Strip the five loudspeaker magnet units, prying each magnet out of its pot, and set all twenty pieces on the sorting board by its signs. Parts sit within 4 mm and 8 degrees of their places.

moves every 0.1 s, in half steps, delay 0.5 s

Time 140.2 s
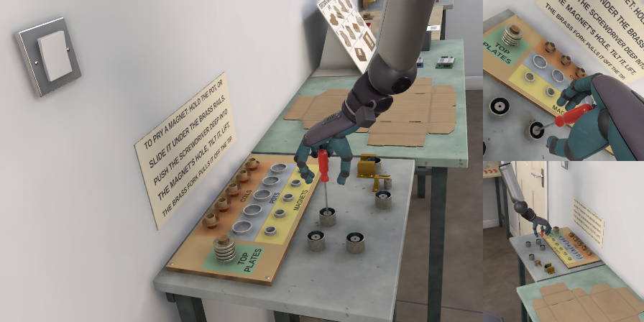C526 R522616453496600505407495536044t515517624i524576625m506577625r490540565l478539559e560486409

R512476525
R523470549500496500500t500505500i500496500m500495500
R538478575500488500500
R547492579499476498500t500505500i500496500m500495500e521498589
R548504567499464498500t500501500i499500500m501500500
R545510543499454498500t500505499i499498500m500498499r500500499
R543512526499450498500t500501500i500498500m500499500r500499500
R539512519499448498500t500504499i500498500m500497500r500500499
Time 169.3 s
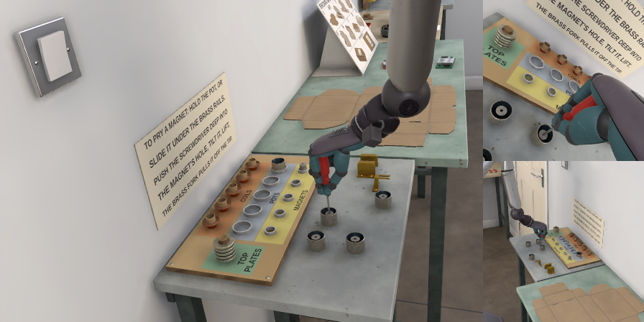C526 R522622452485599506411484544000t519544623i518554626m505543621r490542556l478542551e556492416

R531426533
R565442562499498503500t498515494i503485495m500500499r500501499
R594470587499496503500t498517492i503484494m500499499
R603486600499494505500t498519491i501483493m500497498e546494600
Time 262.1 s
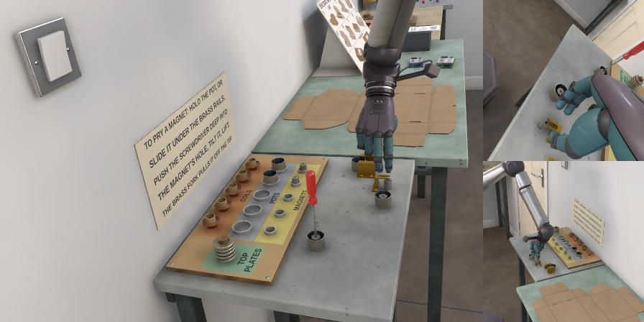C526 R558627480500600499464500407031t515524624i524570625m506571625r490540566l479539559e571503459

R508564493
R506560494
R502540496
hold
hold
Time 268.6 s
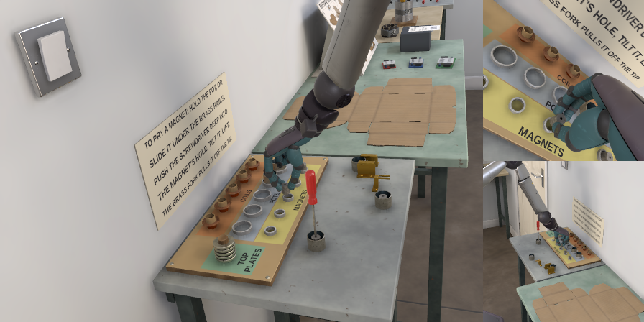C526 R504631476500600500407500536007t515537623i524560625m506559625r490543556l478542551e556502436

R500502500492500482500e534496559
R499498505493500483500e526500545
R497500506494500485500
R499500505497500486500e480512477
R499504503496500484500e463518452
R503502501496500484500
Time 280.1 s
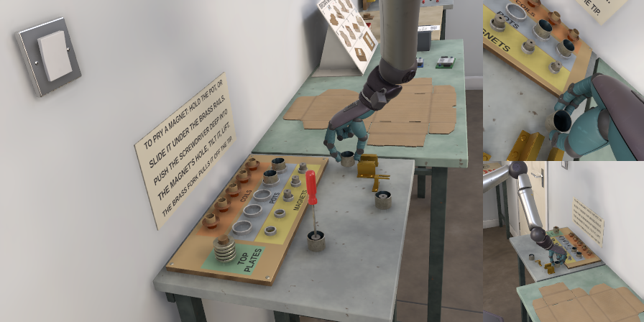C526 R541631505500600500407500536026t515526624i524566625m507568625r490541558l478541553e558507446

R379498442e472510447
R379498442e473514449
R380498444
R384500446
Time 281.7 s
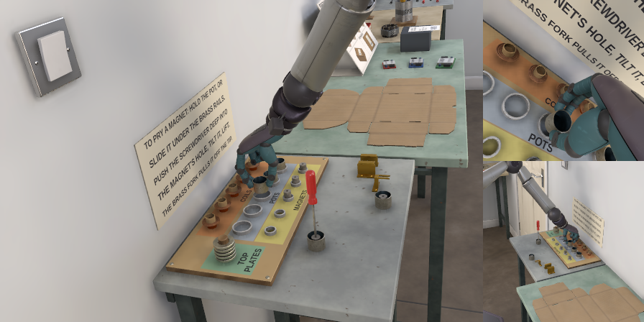C526 R490630482500600500407500536026t515526624i524566625m507568625r490542556l478542551e548511426

R499502498493500479500t502510498m499496499r500501500
R502502499493500483500
R502504499496500489500
R503506501
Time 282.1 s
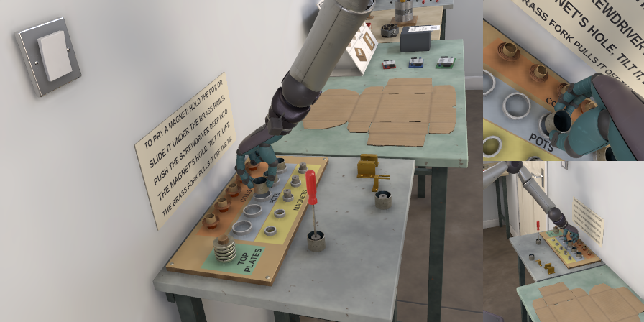C526 R490630482503600499407504536026t515526624i524566625m507568625r490542556l478542551e547512426

R499506503
R495504503501500502500
R497502502503500510500
R502502499506500519500
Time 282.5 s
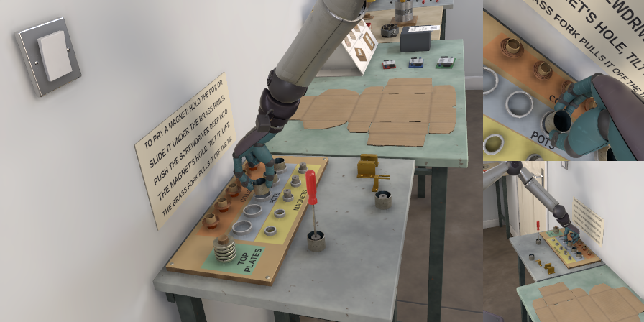C526 R490631481515599494408516536026t516526624i524566625m506568625r490543556l478542551e545516422

R508504498508500526500
R512506498509500525500e531464558
R512508498508502518500e523478544
R511508499
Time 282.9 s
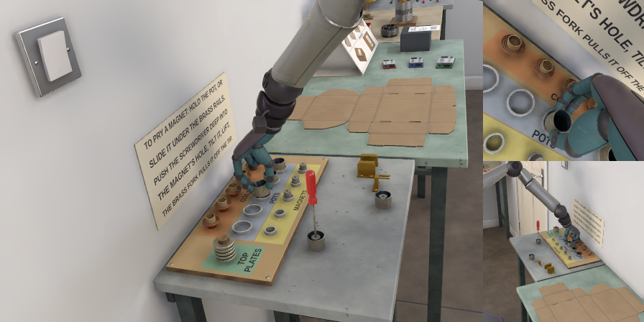C526 R489632481516599494408517536026t516526624i524566625m506568625r490543556l478542551e544518423

R509506500503500505500
hold
hold
hold
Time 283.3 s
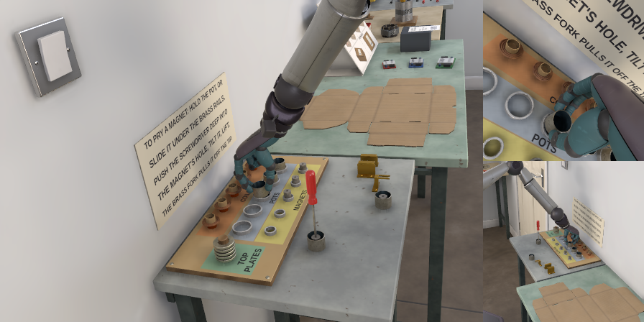C526 R489633481504600498407504536026t516526624i524566625m506568625r490543556l478542551e549512431

hold
Rt500508498i499496499m500497499
Rt500503500i500499500m500499500
Rt500499500i500501500m500501500
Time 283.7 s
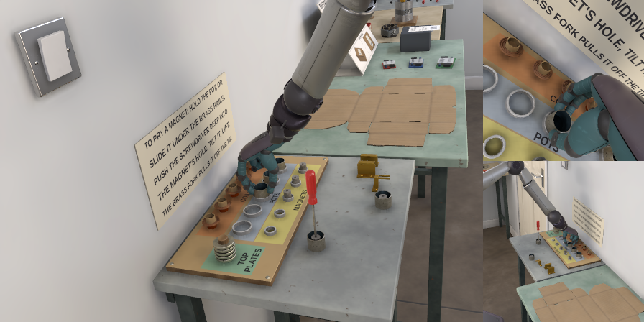C526 R490634481500600500407500536026t516526624i524566625m506568625r490543556l478542551e549512432

Rt500497500i500503500m500503500
Rt500495500i500505500m500505500
Rt500493500i500508500m500507500r500499502l501498503
Rt500496500i500506500m500504500r500498506l500499503
Rr500499504l501498505
Rr500499503l500499502
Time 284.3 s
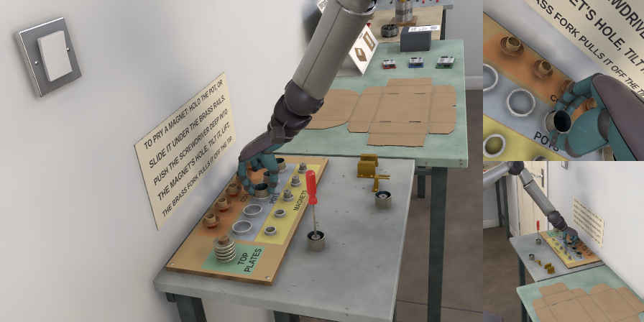C526 R490634481500600500407500536028t515525625i524567626m506568625r490543556l478542551e549512432

Rr500500502l500500502
R502494499l500500502
R503472498r500500502
R506448494t500499500i500501500m500502500r500500502
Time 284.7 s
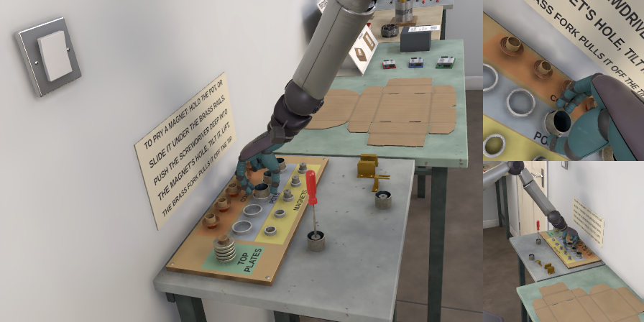C526 R490634481500600500407500536041t515519625i524575626m506575625r490541560l478541554e549512432

R523438471501496502500r500500502l501500502
R542442444501494506500r500500502
R562458419502490508500r500500502
R572468408503490510500l500499501e502454411
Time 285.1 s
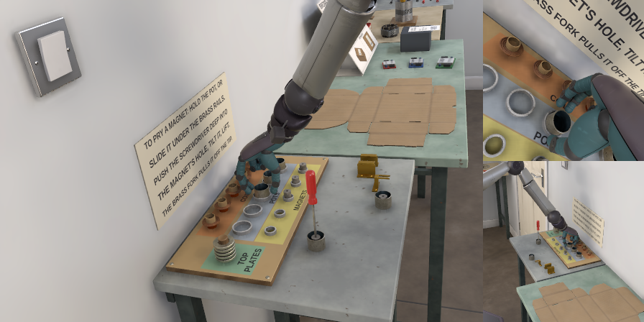C526 R490633481500600500407500536041t515519625i524575626m506575625r490541563l478540557e549511431

R576476404504490511500
R577480401504490511500
R578482403504490511500
R575482406503488510500
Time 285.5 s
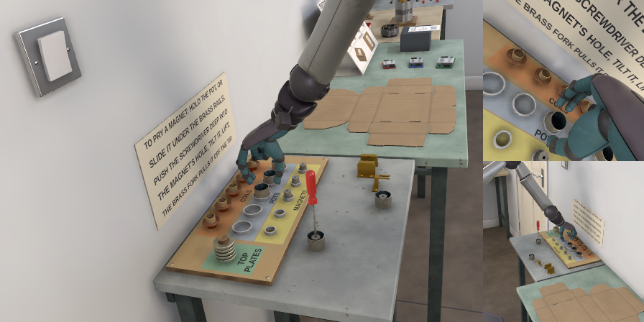C526 R495624474498600501406498534043t515518625i524576626m506577625r490541565l479540559e552501426

R566484418502490508500
R553488435501492506500e507488452
R534492460500496504500
hold
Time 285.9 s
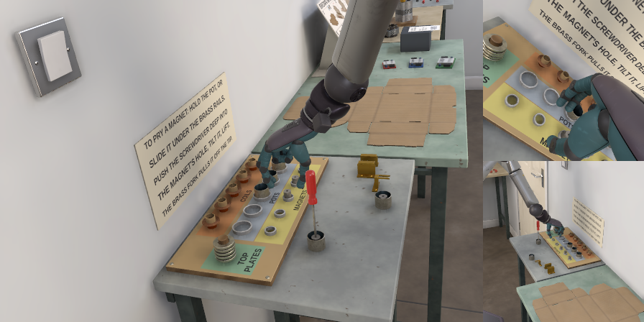C526 R507621458491600503404491528043t515518625i524576626m506577625r490541566l478539560e553496410

hold
hold
hold
R499500478498500501500i500499500m500499500
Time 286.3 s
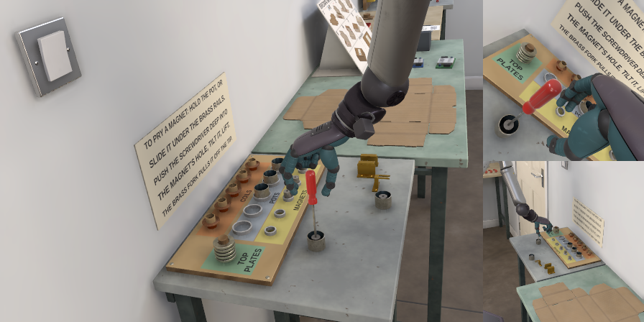C526 R515619448487599504404487524043t515518625i524576626m506577625r490541566l478539560e554494403

R498502455t500505500i500494500m500495500
R495506438
R498510439498500501500t500505500i500495500m500495500
R499516457m500499500
R501522477t500510498i499494499m500495499r500500498l501501498
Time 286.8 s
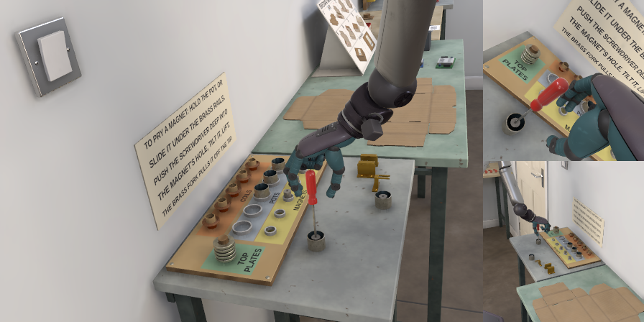C526 R516618446487599504404486523043t515518625i524576626m506577625r490541566l478539560e554493401

R501518490t500504499i499498499m500498499r500499500l501500500
Rt499500500i500501500m500499500
Rt500496501r500500501
Rt500502501i500497501m500497501
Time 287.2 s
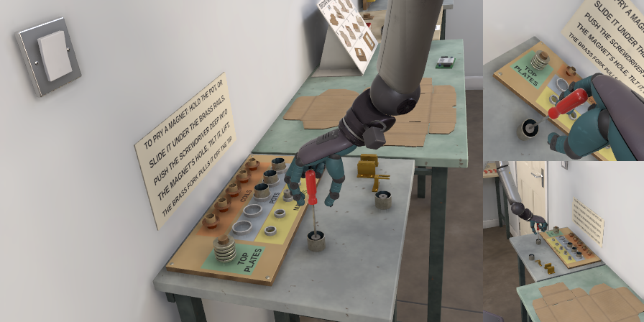C526 R515620437486599503404486523033t515523625i524570626m506571625r490541566l478539560e554494395

Rm500496500
Rt500505500i500494500m500495500
Rt500505500i500493500m500495500
Rt500505500i500494500m500495500
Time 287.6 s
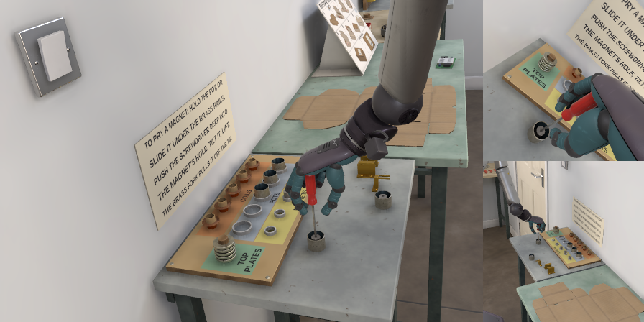C526 R515621435486599502404485523027t515526624i524568625m506569625r490540566l479539560e553495394

Rt500504500i500494500m500495500
Rt500505500i500493500m500495500
Rt500505500i500493500m500495500
Rt500505500i500493499m500495500
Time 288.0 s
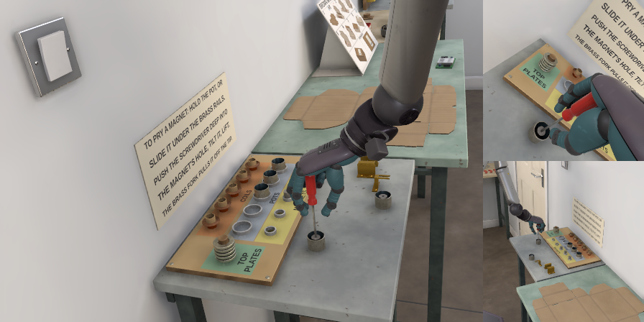C526 R515621435486599502404485523019t515530625i524564626m506565625r490540566l479539560e553495394

Rt500505500i500498499m500495500
Rt499505500i499498499m500495500
Rt500501500i499496499m500500499
Rt500506497i498493498m500498498r500500499l500500499
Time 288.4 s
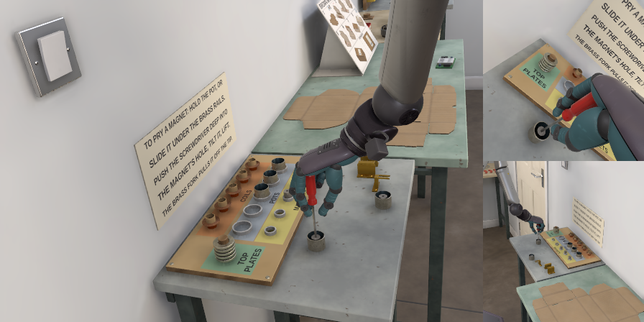C526 R515621435486599502404485523007t515535625i524556626m506559625r490540566l479539560e553495394

Rt502514494i497488496m500495497r500500497l500500498
Rt502522490i496485494m500491495l501500497
Rr500500497
R505508501i496485494m499495498r500500497l501501497
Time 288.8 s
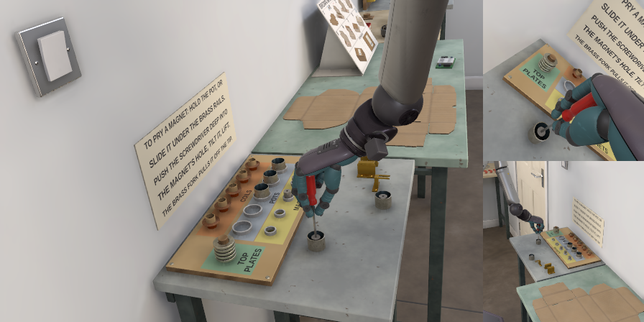C526 R514621435485599502404485523000t515540625i524555626m506554626r490540566l479539560e553495394

R505514501498500497500i496485494m499496499
R504522500498502497500r500500497l500500498
R506528499498514497500r500500497l500500498e488524479
R506534499500528496500m500496497l500500498e489532456
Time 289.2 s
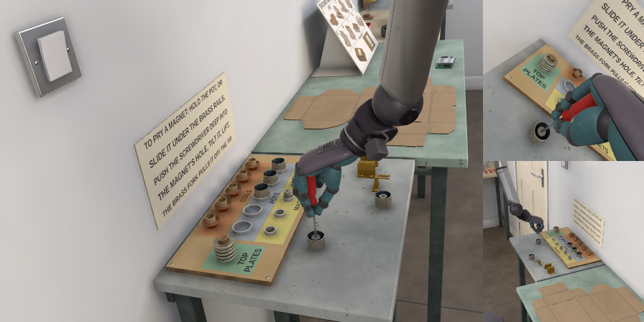C526 R515621435485599502404485523000t516543623i524553626m506549623r490540564l479539558e553495394

R505534497500540496500
R505534497500546496500r500501498l500501498
R506534499500550496500
R507534500497548495500
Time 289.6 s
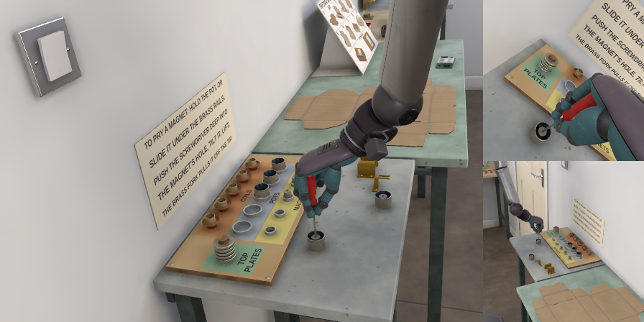C526 R514622435486599501404486524000t515543623i524553626m505548622r490540560l479539555e553495394

R512534505488534500500r499501499l500501499
R515532510480520505500
R515532510479508507500
R511534507t503520491r500502499
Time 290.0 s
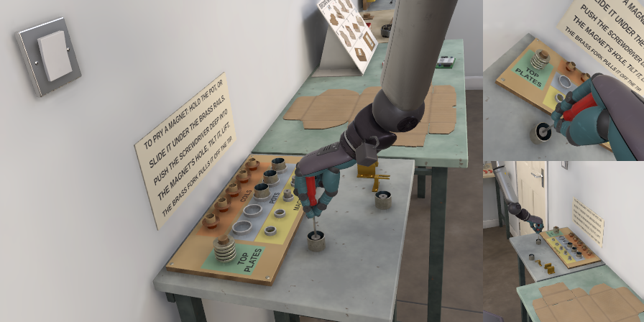C526 R514622434486599504411485543000t515543623i524552626m506548622r490541558l479540552e555497384

R505534497502500492500
R499534487518500483500
R496534481527500478500
R498536480528500477500
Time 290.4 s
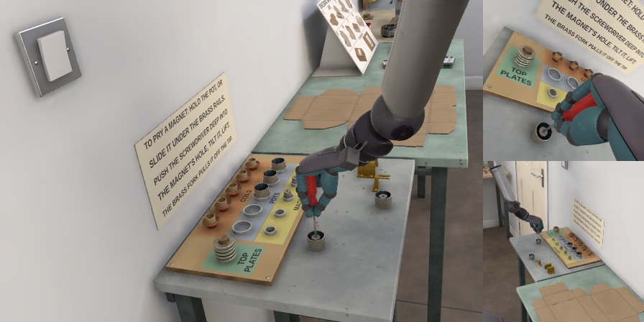C526 R515622435484599501421486559000t515544623i524552626m506548622r490542556l478541551e555496386

R501536486523500480500
hold
R509536504496500498500
R514536513482500505500
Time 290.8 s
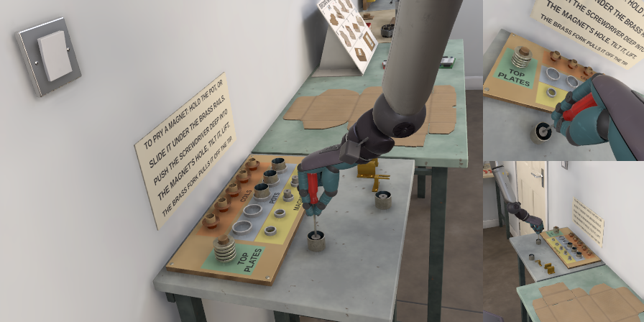C526 R514622435485599504421486559000t515543623i524552626m506547622r490543556l478541551e556497379

R515536514480500505500
hold
hold
hold
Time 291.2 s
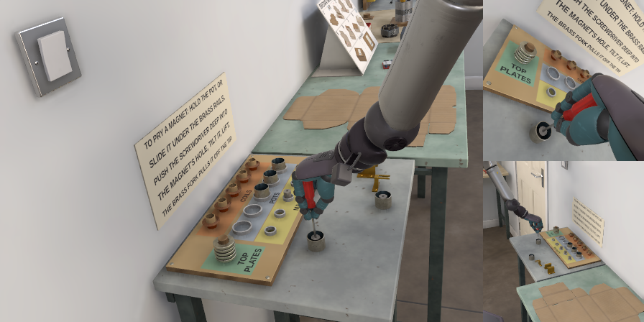C526 R513622433492599515420485558000t515544623i524553626m506548622r490543556l478541551e558501368

hold
R504516500
R500496500
R498468501
